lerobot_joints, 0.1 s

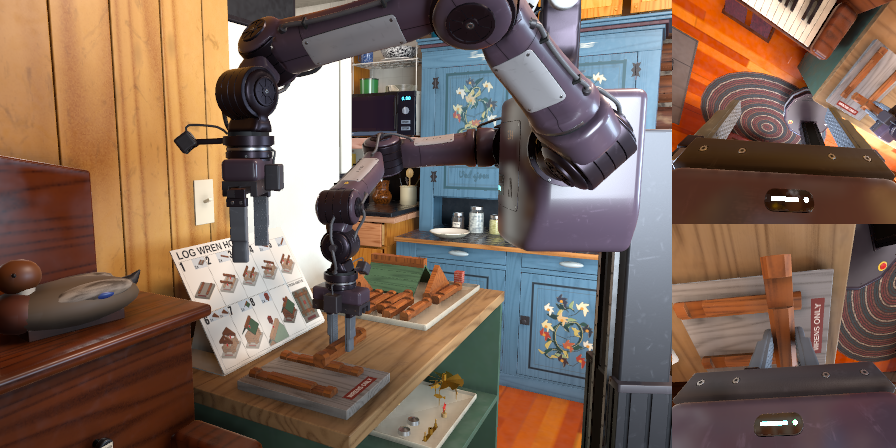R joints 87 14 -109 88 -70 -2 100, 454 -23 93, -1 0 -100, -91 42 0, 26. L joints 135 34 -139 81 -77 38 125, 553 309 361, 0 0 -100, 0 -100 0, 110. Torso joints 845. Base. Camera 367 1043 499, 9 -99 -14, -100 -9 -1
{"right_j1.pos": 87.3, "right_j2.pos": 13.9, "right_j3.pos": -109.0, "right_j4.pos": 88.4, "right_j5.pos": -70.4, "right_j6.pos": -2.0, "right_j7.pos": 99.6, "right_grip.pos": 24, "left_j1.pos": 135.4, "left_j2.pos": 34.2, "left_j3.pos": -139.1, "left_j4.pos": 80.8, "left_j5.pos": -77.2, "left_j6.pos": 38.5, "left_j7.pos": 124.9, "left_grip.pos": 100, "t1.pos": 845.4, "forward.pos": 0.0, "left.pos": 0.0, "turn_left.pos": 0.0}

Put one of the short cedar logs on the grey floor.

{"right_j1.pos": 84.7, "right_j2.pos": 8.9, "right_j3.pos": -109.8, "right_j4.pos": 81.1, "right_j5.pos": -68.6, "right_j6.pos": -2.2, "right_j7.pos": 97.7, "right_grip.pos": 0, "left_j1.pos": 135.5, "left_j2.pos": 34.1, "left_j3.pos": -139.0, "left_j4.pos": 80.9, "left_j5.pos": -77.3, "left_j6.pos": 38.5, "left_j7.pos": 125.0, "left_grip.pos": 100, "t1.pos": 845.3, "forward.pos": 0.0, "left.pos": 0.0, "turn_left.pos": 0.0}
